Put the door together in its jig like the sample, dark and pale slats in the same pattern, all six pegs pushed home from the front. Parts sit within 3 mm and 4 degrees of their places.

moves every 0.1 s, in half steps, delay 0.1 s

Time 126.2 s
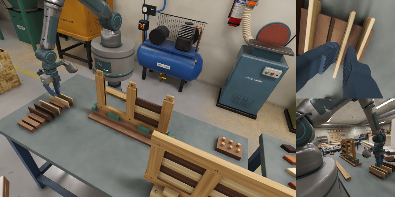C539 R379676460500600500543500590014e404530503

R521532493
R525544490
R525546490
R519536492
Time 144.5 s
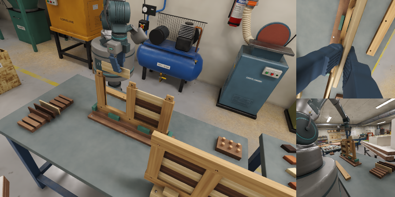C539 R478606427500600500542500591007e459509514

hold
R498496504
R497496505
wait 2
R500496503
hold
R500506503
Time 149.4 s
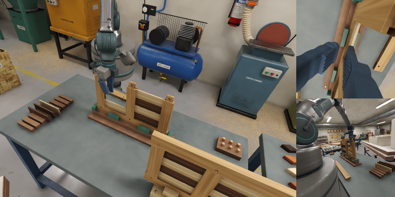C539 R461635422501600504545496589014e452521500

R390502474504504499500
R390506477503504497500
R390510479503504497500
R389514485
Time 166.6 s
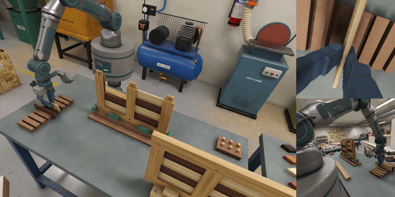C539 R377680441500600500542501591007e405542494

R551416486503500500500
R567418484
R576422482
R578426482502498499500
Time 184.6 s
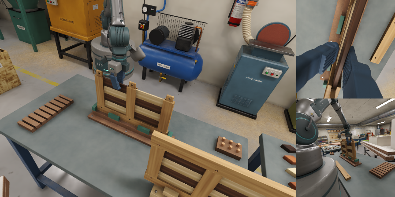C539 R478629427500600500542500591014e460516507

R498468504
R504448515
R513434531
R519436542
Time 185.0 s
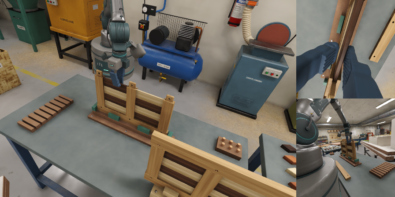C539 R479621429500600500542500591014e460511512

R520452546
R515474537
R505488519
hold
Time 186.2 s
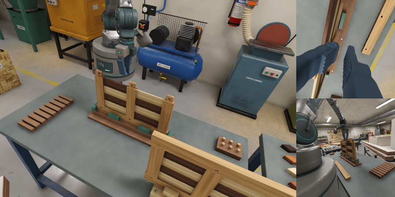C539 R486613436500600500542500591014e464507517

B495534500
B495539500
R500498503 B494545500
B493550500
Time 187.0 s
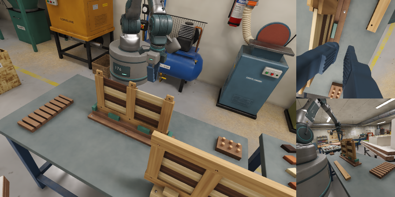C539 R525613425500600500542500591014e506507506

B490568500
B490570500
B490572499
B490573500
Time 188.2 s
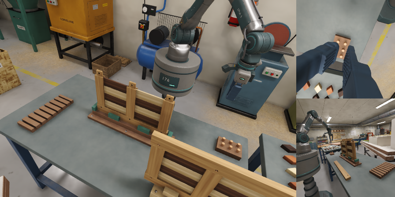C539 R615613401500600500542500591014e596507482

B491566499
B491563500
B491560500
B492556500
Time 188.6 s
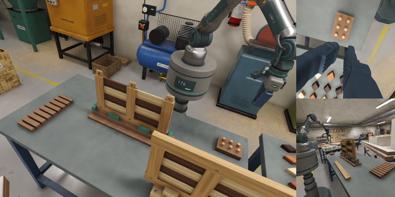C539 R641613394500600500543500590014e622507475

B493551500
B494547500
B494542500
B494537500
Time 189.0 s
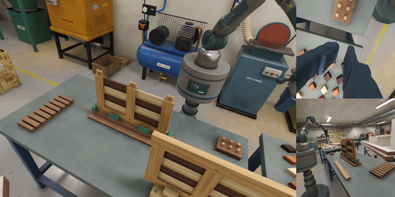C539 R662613388500600500543500590014e642507470

B495532500
B497527500
B497520500
B498514500
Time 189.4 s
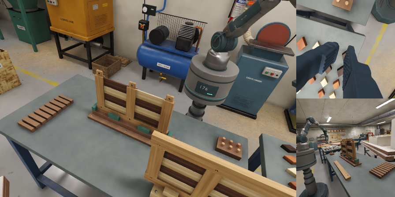C539 R674613385500600500543500590014e651506467

B499509500
hold
hold
hold
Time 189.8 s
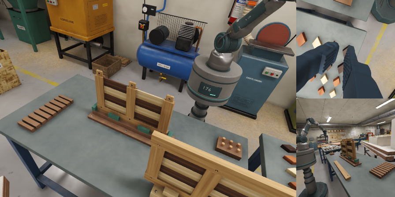C539 R678613384500600500543500590014e655507466

hold
hold
R478502508500510500500
R453508513503520500500
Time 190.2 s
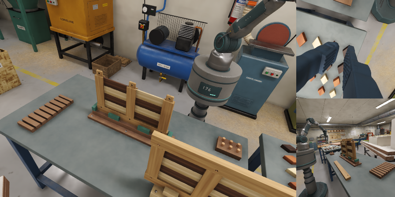C539 R677613384500600500543500590014e655506466

R432512518504528499500
R423516522504534499500
R416516527503536500500
R416516530503536500500
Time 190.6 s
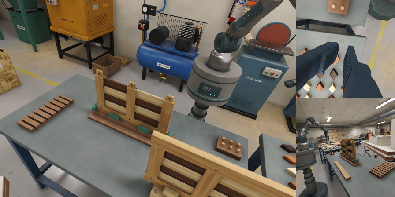C539 R665616387501600503559497581014e650505467

R417518532503538500500
R419518533506538501540
R419518533506538501540
R419518533503538500540
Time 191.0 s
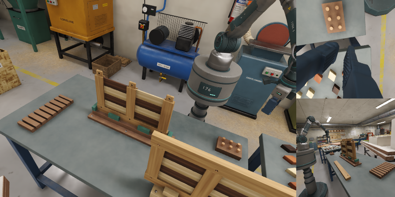C539 R645621394502600506581495559020e641503469

R420518535501536502532
R420516538504536502500
R418516536504538502500
R417518535503538503500
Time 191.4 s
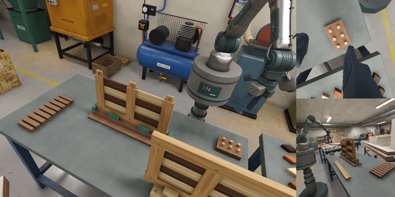C539 R628625401504600507594494534062e633503470

R418518536503538503500
R420518538501536502500
R418518539501536502500
R418518539503538503500
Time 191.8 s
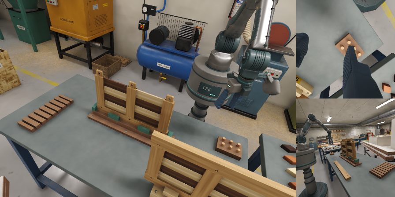C539 R611630408506600507600494507062e625503472

R421518539503538503500
R424518540503538503500
R424518540500538503500
R424518540500536503500
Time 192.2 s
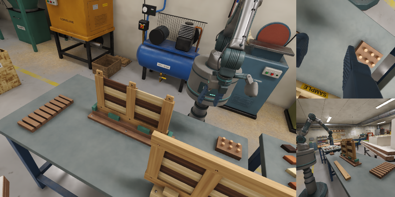C539 R596634415507600507598495482062e619504473

R423516542501536504500
R425516541503538503500
R426518543503538503500
R426520543501538504500
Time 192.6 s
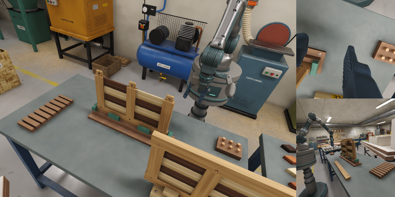C539 R578638424507600506588496452062e608506475

R425520544499536506500
R426520545500536503500
R424520547500538503500
R424522547499538506500
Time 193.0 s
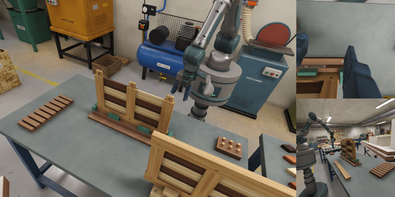C539 R564643432507600504574497433062e601508477

R425524551499536506500
R425524551499536506500
R423526551499538506500
R423528551499538506500
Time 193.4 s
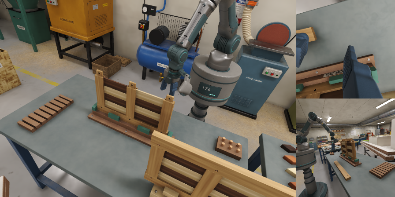C539 R547648442506600502553498415062e590511481

R423528551499536506500
R424528549499536506500
R426528548501538504500
R427528547501538504500
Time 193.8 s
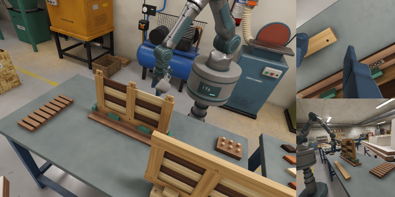C539 R530655453503600500528499404062e580517485

R428528544501538504500
R429528540501538504500
R432530538501536504500
R434530536501536504500
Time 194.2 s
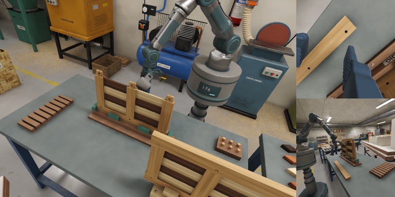C539 R512662463501600500496500400062e567527490

R435532538500538503500
R437536537501538502500
R438544535501536502500
R445550530501534502500
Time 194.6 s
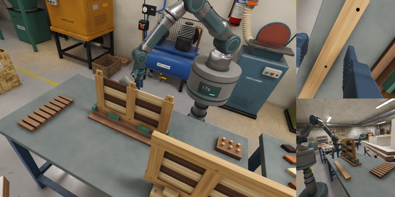C539 R498670471501600500469500405062e557538493

R462550523501524502500
R480544514500514503500
R494526505500506503500
hold
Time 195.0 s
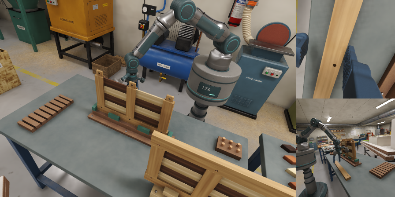C539 R491681475501600500454500411062e552547494

R500496500
hold
R502498499
R500510497
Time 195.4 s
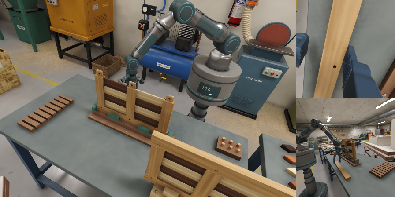C539 R490681475500600500454500411062e552547494

R501522494
R499526493
R501524494
R500528497
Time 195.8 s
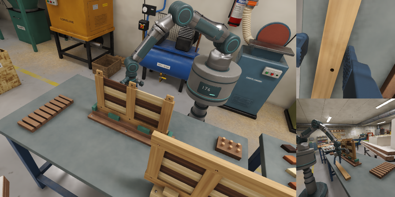C539 R490686473500600500454500411062e550551493

R503534500
R503532503
R504522505
R503510503
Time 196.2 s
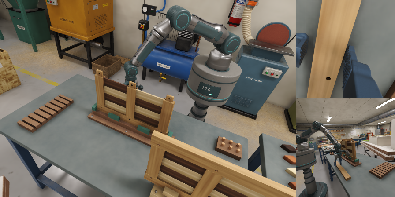C539 R490692473501600500454500411062e549556492

hold
hold
R504496502501498502473
hold
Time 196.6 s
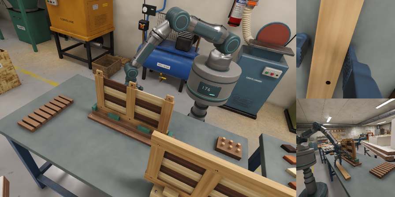C539 R490694474500600500454500411062e548557492

R503496500500500500500
hold
hold
hold
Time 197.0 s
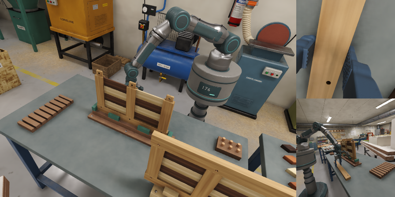C539 R490694474500600500454500411049e548557492

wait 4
R504496499
hold
hold
hold
R504474502
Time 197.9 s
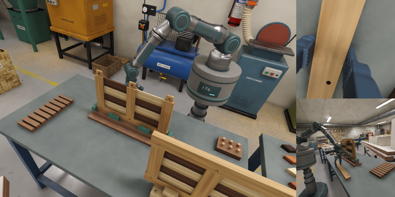C539 R490694473500600500454500411049e549557492

R504450502500502500500
R504430499497510497500
R509424498494518492500
R511430494491526489500
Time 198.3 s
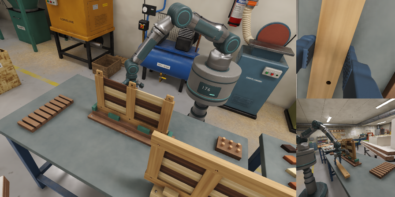C539 R491684473502600498450500414049e551548494

R512440493489530486500
R514450489487532485500
R513452487487532485500
R513452484487530485500
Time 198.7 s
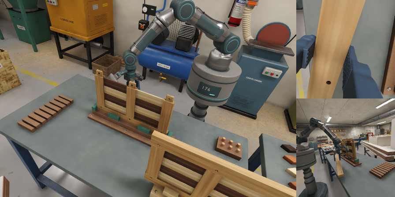C539 R493673471511599488431499427049e553543498

R512452483486528483500
R512454483485528481500
R512454483485530481500
R510452484485528481500
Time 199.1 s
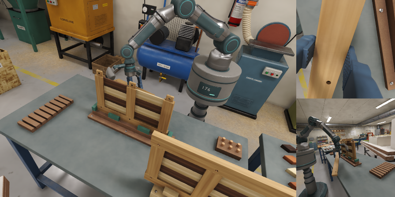C539 R495664467520594474417502444049e553541502

R510450484483528483500
R510450484483528483500
R512452483483526480500
R509452482483526480500
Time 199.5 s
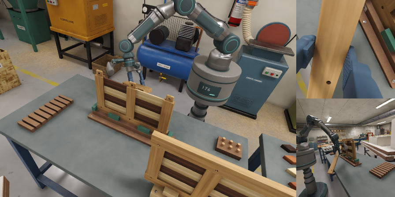C539 R497654463525587457408508463049e554538506

R506452482483526480500
R506452482483526480500
R506456482483526480500
R503456479483526480500
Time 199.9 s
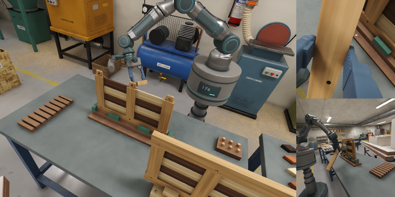C539 R498646459528578444404518477049e554537508

R502456477483526480500
R499456477482526478500
R499458477484526477500
R498460478484526477500
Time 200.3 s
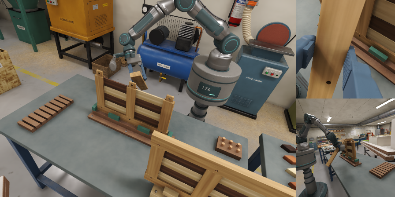C539 R498637454526565429405531493049e554536511

R497460477484524477500
R495460478484524477500
R494460477484524477500
R492460478484526477500
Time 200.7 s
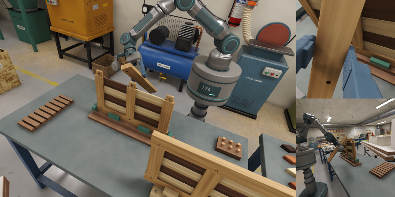C539 R497630449522552417412547506049e555535512

R491462479484524477500
R491462479484524477500
R489464480482524476500
R488464479482522476500
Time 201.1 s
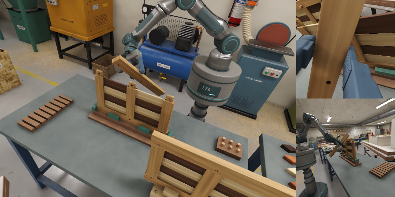C539 R494622444513538408423562515049e556534512

R486464480484522474500
R486466480484522474500
R488466479482524476500
R487468477482522476500
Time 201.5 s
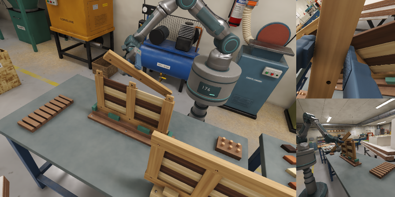C539 R491615439501523403442579518049e557533511

R484470477482522476500
R484474477482522476500
R485476476484522474500
R487476475484522474500
